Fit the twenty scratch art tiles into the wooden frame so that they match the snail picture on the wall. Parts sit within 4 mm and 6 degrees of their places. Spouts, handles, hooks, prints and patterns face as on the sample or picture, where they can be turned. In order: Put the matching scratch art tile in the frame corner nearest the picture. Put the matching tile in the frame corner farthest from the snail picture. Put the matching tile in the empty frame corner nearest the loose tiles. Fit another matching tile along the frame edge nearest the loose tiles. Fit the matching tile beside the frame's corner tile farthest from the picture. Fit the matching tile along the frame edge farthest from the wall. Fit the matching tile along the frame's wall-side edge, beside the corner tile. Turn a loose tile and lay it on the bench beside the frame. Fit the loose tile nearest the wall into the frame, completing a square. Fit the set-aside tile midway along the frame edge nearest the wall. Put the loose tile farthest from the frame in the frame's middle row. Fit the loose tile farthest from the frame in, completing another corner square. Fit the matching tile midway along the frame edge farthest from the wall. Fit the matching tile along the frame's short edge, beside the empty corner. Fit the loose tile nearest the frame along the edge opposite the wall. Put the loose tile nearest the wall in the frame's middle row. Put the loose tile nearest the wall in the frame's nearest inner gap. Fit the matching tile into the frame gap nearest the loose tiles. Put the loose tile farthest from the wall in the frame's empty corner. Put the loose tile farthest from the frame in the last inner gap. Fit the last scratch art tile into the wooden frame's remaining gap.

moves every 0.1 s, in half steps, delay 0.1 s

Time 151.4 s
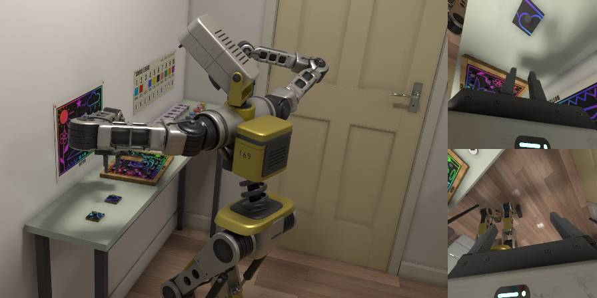C523 R529665748500600500565500576110e599625754 L418710665499599515400500495025e414642589

L490502365486570502500
L491502367486568502500
L490504378487562504500
L490506392489556505500
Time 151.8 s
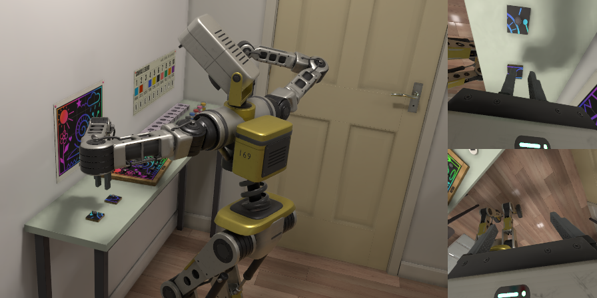C523 R529665748500600500565500576110e599625754 L416710633502600505413499550025e431650561

L493516414491544505500
L495528435492532502500e546522465
L495534458496522501500
L497532476498512501500
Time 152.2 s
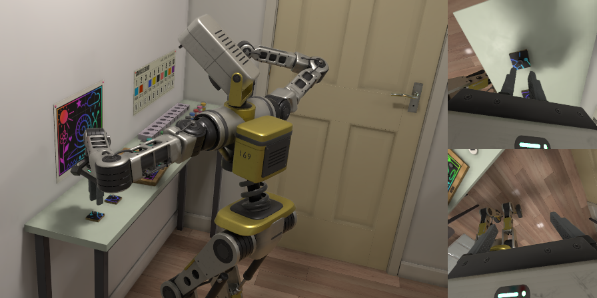C523 R529665748501600500565500576110e599625754 L415714619501600501428500570025e440653553

L498526488498506501500
L499518496
L500508500
hold
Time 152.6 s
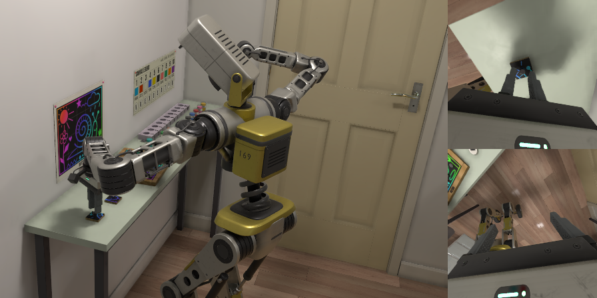C523 R529665748501600500565499576110e599625754 L414719617500600500432500573025e442654551

hold
L500514500
L500526500
L500520500
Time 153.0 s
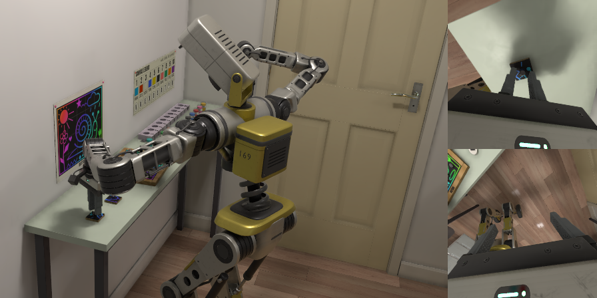C523 R529665748501600500565499576110e599625754 L414721617500600500431500573025e442654552

L500508500500498500474
hold
L500502500500500500500
hold
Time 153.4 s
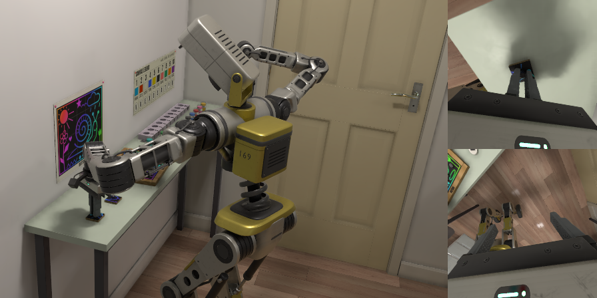C523 R529665748500600500565500576110e599625754 L414723617500600500431500572011e442654552

L500498500
L500480500
L500460500
L502446506500502500500
L502442514500506500500
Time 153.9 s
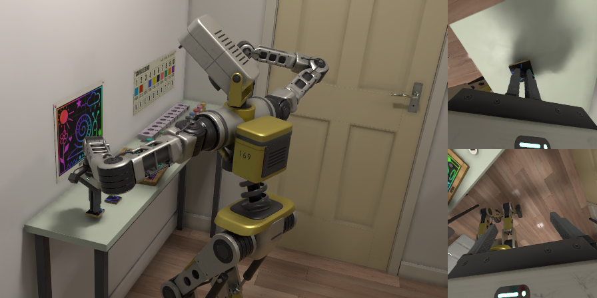C523 R529665748500600500565500576110e599625754 L414717617500600500431500573011e442654551

L504452532500512500500
L508466552500520500500
L511482576500530500500
L515492598500538500500
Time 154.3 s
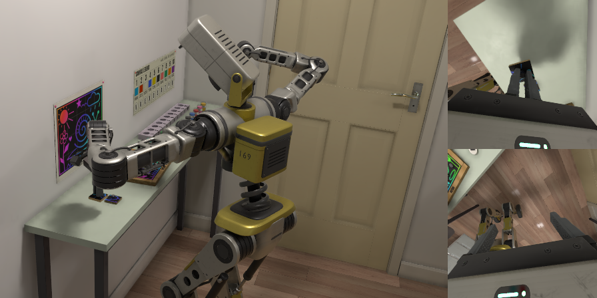C523 R529665748501600500565499576110e599625754 L416708626500600500440500580011e437652555

L517498616500544500500e415458599
L520500626500548500500e418454621
L519500630500550500500e431458630
L522502631502550499500
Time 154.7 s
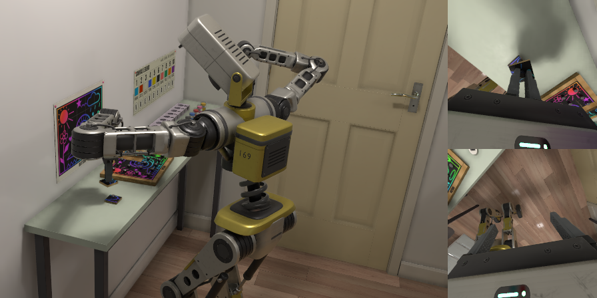C523 R529665748501600500565499576110e599625754 L420707652500600499471501596011e419643577

L520500632502550499500
L520500632502552499500
L520500632502552499500
L520500632502550499500
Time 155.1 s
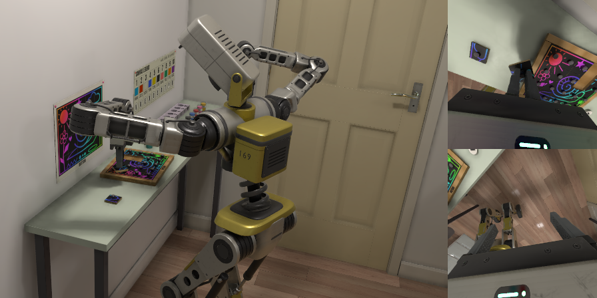C523 R529665748501600500565499576110e599625754 L424708680500600499509501600011e411639607

L520500632502550499500
L518500628502550501500e528506625
L517502618502546501500e535504608
L515506602502540501500
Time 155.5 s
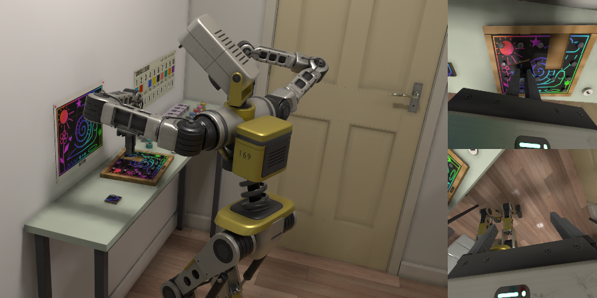C523 R529665748501600500565499576110e599625754 L429708709500600500545500589011e414640636

L508516581500532500500
L506528561500524500500
L504536539502516501500
L501536523502510501500
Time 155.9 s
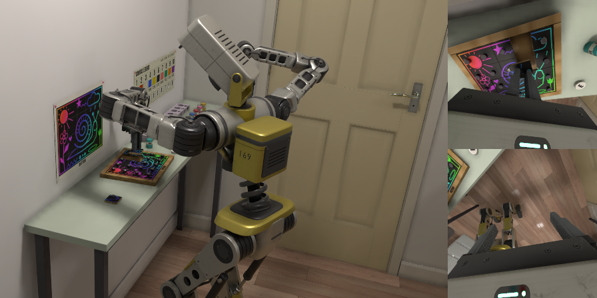C523 R529665748501600500565499576110e599625754 L432712725500600499564500577011e422644654

L497526511
L499518502
hold
L499504498
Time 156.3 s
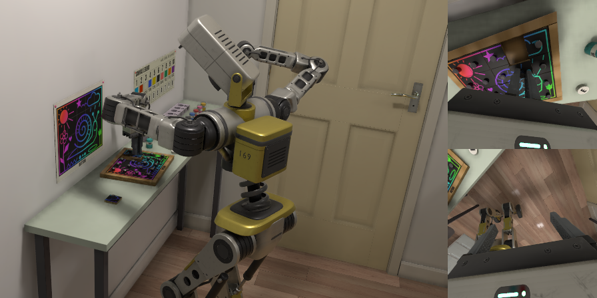C523 R529665748501600500565499576110e599625754 L432717727500600500566500575011e424648657

hold
hold
L498502501
L498506501
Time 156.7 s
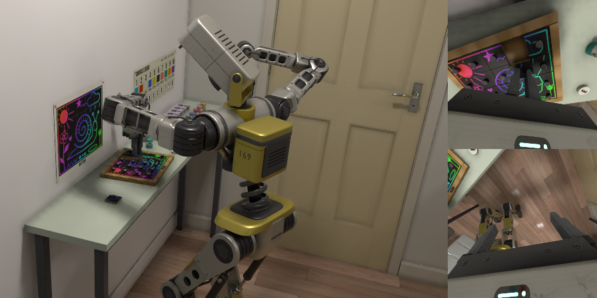C523 R529665748501600500565500576110e599625754 L431718727500600500566500575011e424648657

L500510500
L501512498
L502512499
L504510499
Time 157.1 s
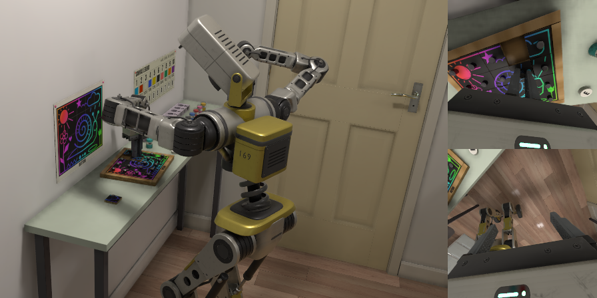C523 R529665748501600500565500576110e599625754 L431720727500600500566500575011e424649657

L504506499
L502504499500498500515
hold
hold
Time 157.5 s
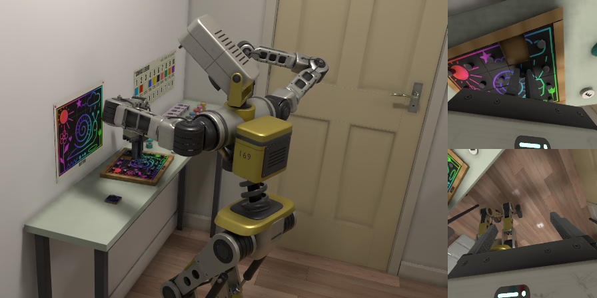C523 R529665748501600500565500576110e599625754 L432721727500600500565500576026e424650657

hold
L500496500
L500480500
L498464494500498500500
L497456478500488500500
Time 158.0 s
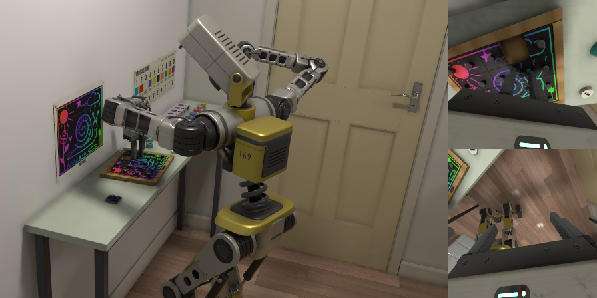C523 R529665748501600500565500576110e599625754 L432720727500600500565500576026e424649657

L495458458500478500500
L492468433500464500500
L489482409499452498500
L486494387499442498500
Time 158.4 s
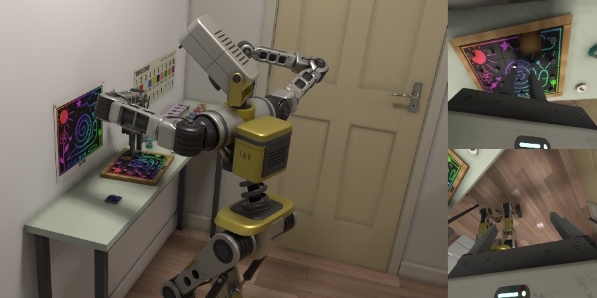C523 R529665748500600500565500576110e599625754 L431711718499600500552500586026e418643648

L486498373500432500500
L486502366498428501500e475486378
L486500364498428499500e487486368
L485502362499428498500
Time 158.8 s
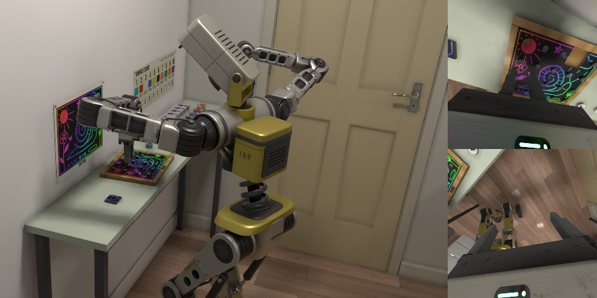C523 R529665748500600500565500576110e599625754 L428710691499600501506499600026e411640623

L486502366499430498500
L486504379498436499500
L488506393498444501500
L490518413498454501500
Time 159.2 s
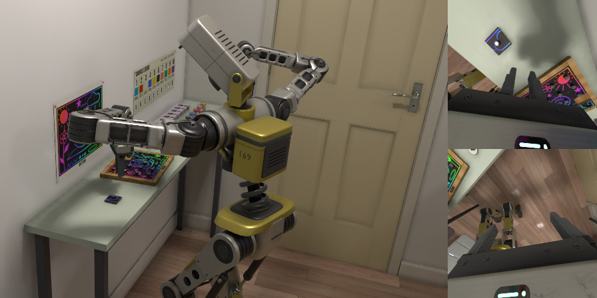C523 R529665748500600500565500576110e599625754 L425710663500600501456499590026e413641593

L493528435498466501500
L496532459498478499500
L497532476499488498500
L497526490500494500500
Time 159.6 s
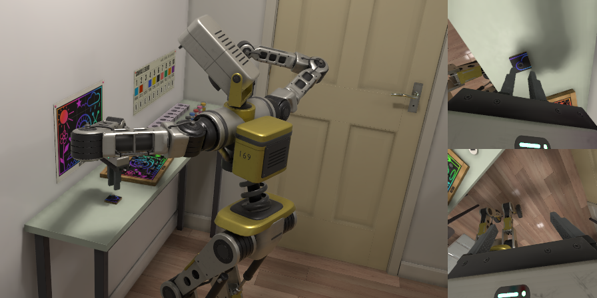C523 R529665748500600500565500576110e599625754 L423716648500600500432500574026e419646577

L499518496
L500508500
hold
hold
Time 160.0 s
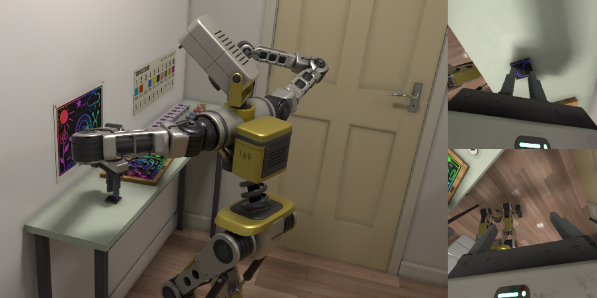C523 R529665748501600500565500576110e599625754 L423719647500600500431500572026e419647577

L500514500
L500526500e496498507
L500522500
L499508502500500500474
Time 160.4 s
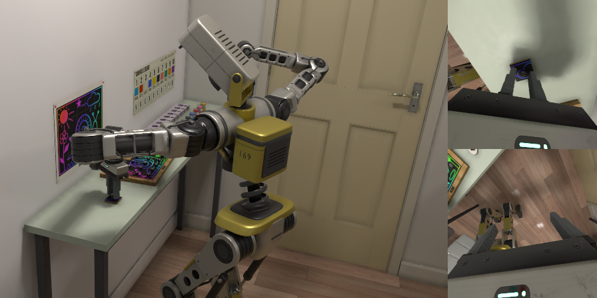C523 R529665748501600500565499576110e599625754 L423722647500600500431500573026e419647578

L500502500
hold
hold
L500496500
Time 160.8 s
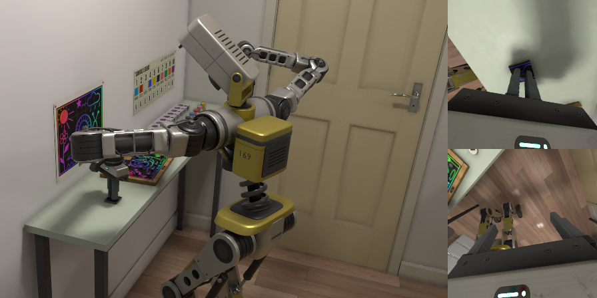C523 R529665748501600500565499576110e599625754 L423723647500600500431500573011e418647578

L500480500
L500460500
L499446504500502500500
L500442513500506500500
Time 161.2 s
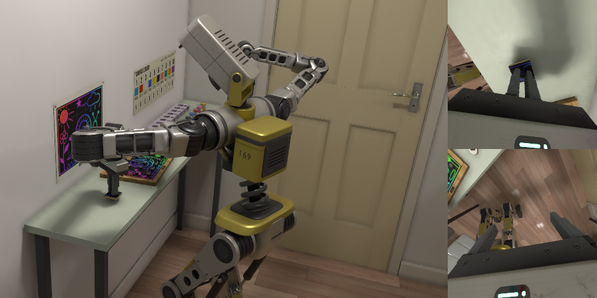C523 R529665748501600500565500576110e599625754 L423717647500600500431500573011e419646577

L500452534500516500500
L500468554500528500500
L497482578500542500500
L496492597500552500500e468476606
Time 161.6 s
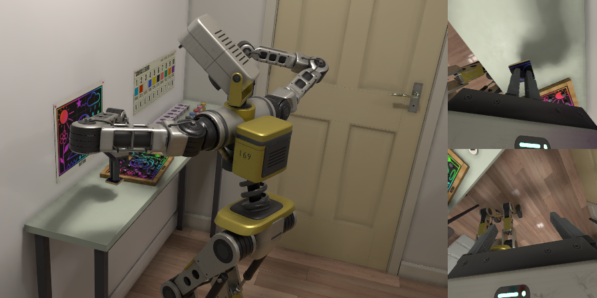C523 R529665748501600500565499576110e599625754 L423708656500600500444500583011e416642583

L496498616500560500500e473478623
L497500626500566500500e483486629
L497500633500568500500
L497500633502568501500
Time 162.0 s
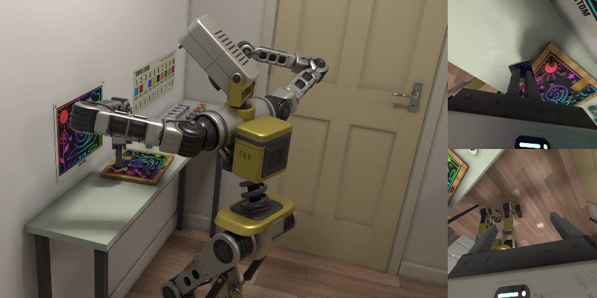C523 R529665748501600500565499576110e599625754 L422708682500600499488501599011e411638609

L497500633502570501500
L496500629502568499500
L495502619502562499500
L494506604502554501500
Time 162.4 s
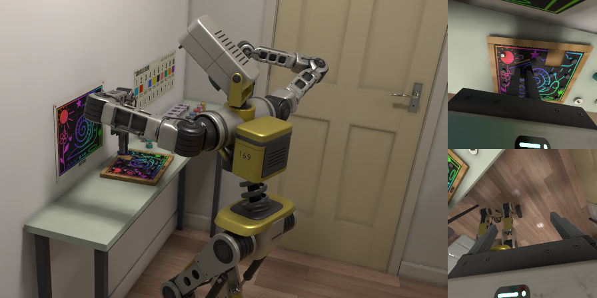C523 R529665748501600500565499576110e599625754 L422708710501600499538500593011e414640637

L496518581501544502500
L495528560501534502500
L495536539501522502500
L496536522501512502500
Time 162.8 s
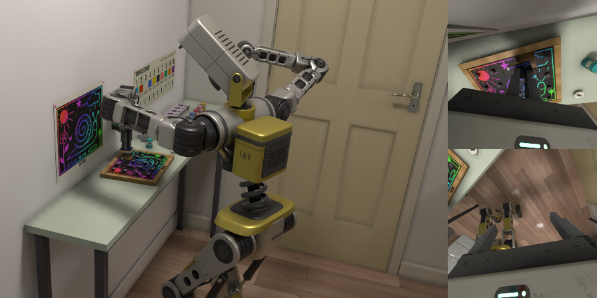C523 R529665748501600500565499576110e599625754 L421712727500600500564500577011e422646655

L497528509
L497518503
L500508500
hold
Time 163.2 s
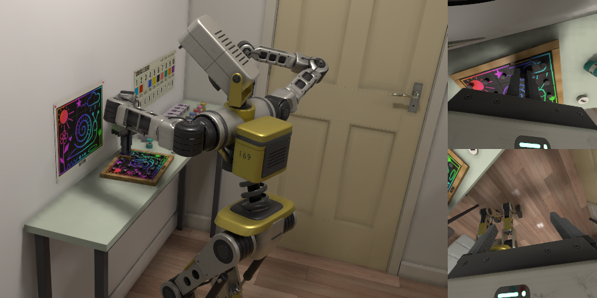C523 R529665748501600500565499576110e599625754 L421717729499600500567501574011e425649658

L499500498
hold
L500500500
hold
L500506500
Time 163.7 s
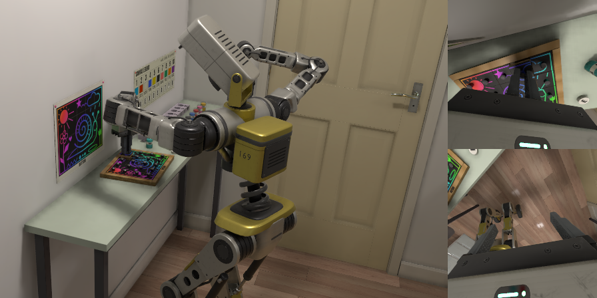C523 R529665748501600500565500576110e599625754 L421717729499600500567501574011e425650658

L500516500
L500518500
L500514500
L500508500
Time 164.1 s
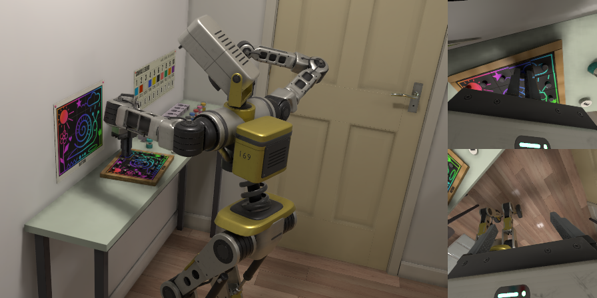C523 R529665748501600500565500576110e599625754 L421720729499600500567501575011e425651658

L500506500
L500504500502500499515
hold
hold
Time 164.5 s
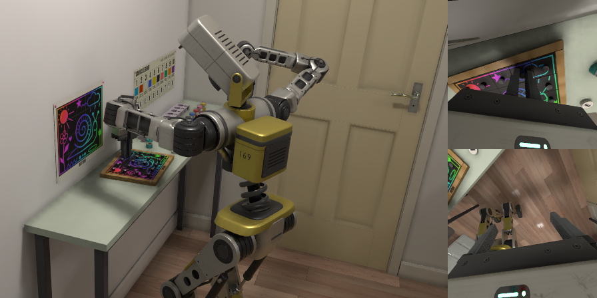C523 R529665748500600500565500576110e599625754 L421721729500600500567500574026e425652658

hold
L500484500
L499456498
L497438490500498500500
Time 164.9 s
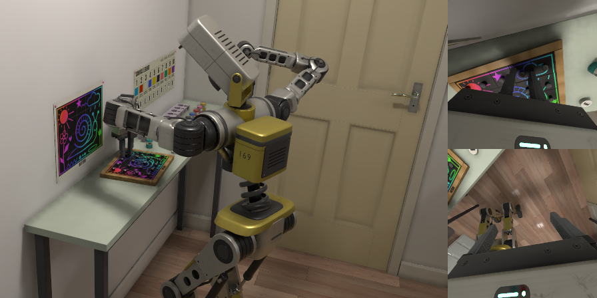C523 R529665748501600500565500576110e599625754 L421717729500600501567500574026e424650657

L496436474498494499500
L492448452499488498500e472456450
L487464431500484500500e462466432
L483482411500480500534e459478414
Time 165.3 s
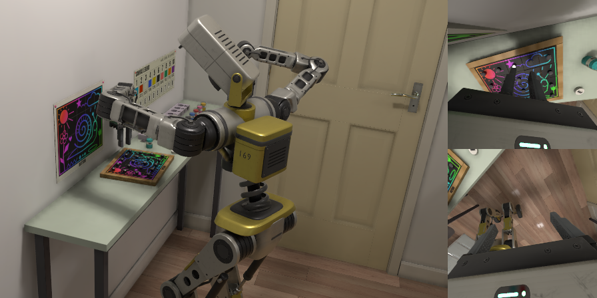C523 R529665748500600500565500576110e599625754 L419707721500600500562500579026e421643651

L480494395500476500500
L479500385499474498500
L481500383498474499500
L480502389498476501500
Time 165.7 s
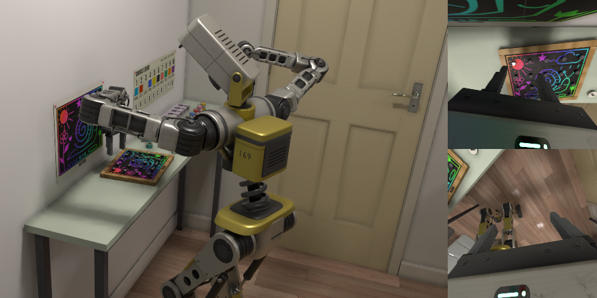C523 R529665748500600500565500576110e599625754 L415705698500600501547499588060e412639630

L482500401500478500500
L485500419499482498500
L489500436498486499500
L493500456498490501500
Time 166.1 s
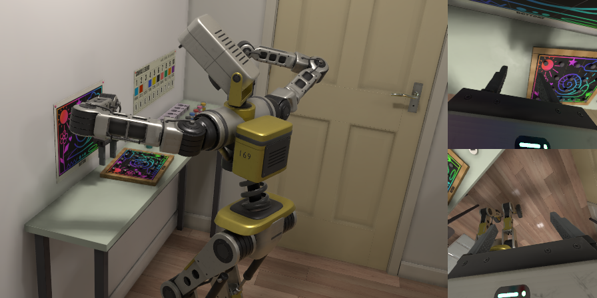C523 R529665748500600500565500576110e599625754 L412705678500600501533499595060e410640608

L496500472498494501500
L498500486500496500500
L498502494500498500500
hold
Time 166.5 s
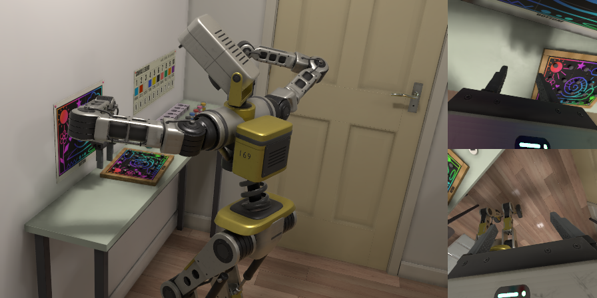C523 R529665748500600500565500576110e599625754 L411705672500600500528500596060e411640601

hold
hold
hold
hold
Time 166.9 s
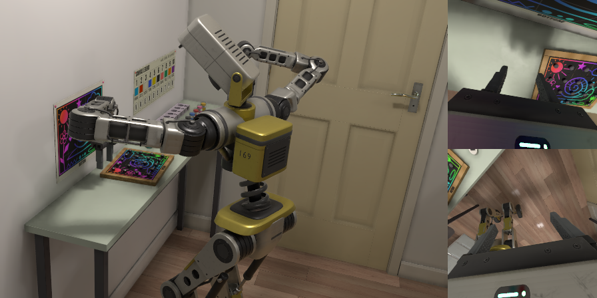C523 R529665748501600500565499576110e599625754 L411705672500600500528500596060e411640601

hold
hold
hold
hold
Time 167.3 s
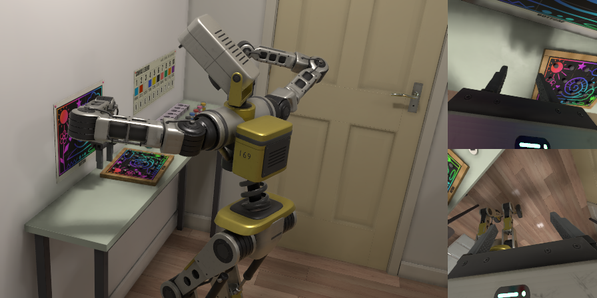C523 R529665748501600500565499576110e599625754 L411705672500600500528500596060e411640601

done
